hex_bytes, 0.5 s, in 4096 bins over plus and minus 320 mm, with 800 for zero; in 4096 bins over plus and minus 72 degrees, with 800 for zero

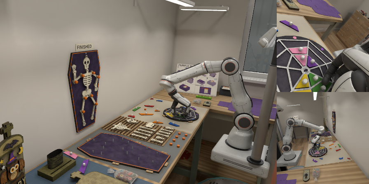R 334 630 1576, -3 100 1, 100 3 2, 5, tips 25 47 154, 25 85 156, 9 62 96, -14 58 85, -31 57 77. Base. Camera 641, 1 28 96, 100 -5 0

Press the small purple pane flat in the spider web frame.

7FF7FE7B6800800800F3580080080080080080080080081080180080F80380080C800800800
